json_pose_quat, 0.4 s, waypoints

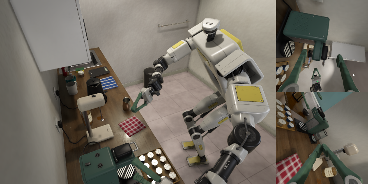R 668 304 195, 64 75 -18, 37 -10 92, 0. L 673 692 212, 76 -65 0, 0 0 100, 110. Camera 673 1064 916, -3 -79 -61, -100 6 -2
{"right": {"position": [0.668, 0.304, 0.195], "rotation": [0.113, 0.387, 0.662, 0.631], "gripper": 0.000}, "left": {"position": [0.673, 0.692, 0.212], "rotation": [0.641, 0.644, 0.296, 0.295], "gripper": 0.110}}

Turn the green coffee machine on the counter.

{"left": {"position": [0.747, 0.633, 0.209]}}
